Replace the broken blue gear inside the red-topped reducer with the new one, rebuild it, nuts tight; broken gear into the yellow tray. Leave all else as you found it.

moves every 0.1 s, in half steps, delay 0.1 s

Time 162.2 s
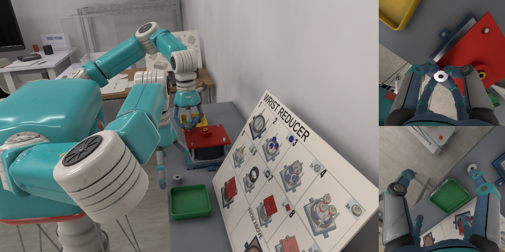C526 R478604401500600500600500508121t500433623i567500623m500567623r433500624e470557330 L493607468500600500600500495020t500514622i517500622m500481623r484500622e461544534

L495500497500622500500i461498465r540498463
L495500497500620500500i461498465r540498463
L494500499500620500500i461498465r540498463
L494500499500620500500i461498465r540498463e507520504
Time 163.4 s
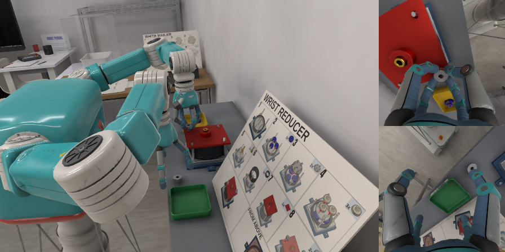C526 R478604401500600500600500508121t500433623i567500623m500567623r433500624e470557330 L492607468501600500408501460020t500514622i517500622m500481623r484500622e466558536

L498500503499620502500i461498465r540498463
L498500503502620501500i461498465r540498463
L499500502500620500500i461498465r540498463e503512499
L499500502500612500500t500472479i461498465r540498463
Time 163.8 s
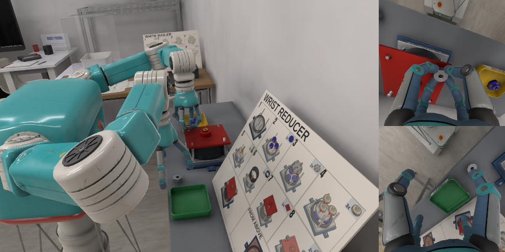C526 R478604401500600500600500508121t500433623i567500623m500567623r433500624e470557330 L492607469500600500412500547020t500514622i517500622m500481623r484500622e467562537

L499500502500570500500i461498465r540498463
L497500501502526501500i461498465r540498463
Li461498465r540498463
Li461497465r540498463
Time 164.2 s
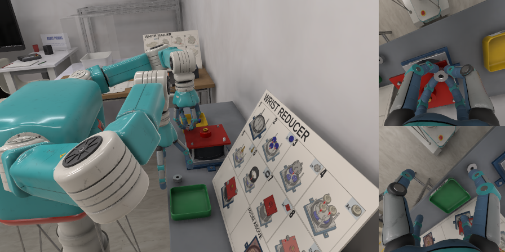C526 R478604401500600500600500508121t500433623i567500623m500567623r433500624e470557330 L492607469500600500448500586020t500514622i516500622m500481623r484500622e467564537

Lt500478485i468498476m500536473r534498474
Lt500492496i487499494m500515494r513499494
L497500501500498500500t500501500i501500500m500499500r499500500
Lt500502500i502500500m500498500r498500500
L497500501500490500500t500503500i503500500m500497500r498500500
L497500501500450500500t500504500i503500500m500497500r497500500
L500498500500406500500t500511501i510500501m500491500r490500500
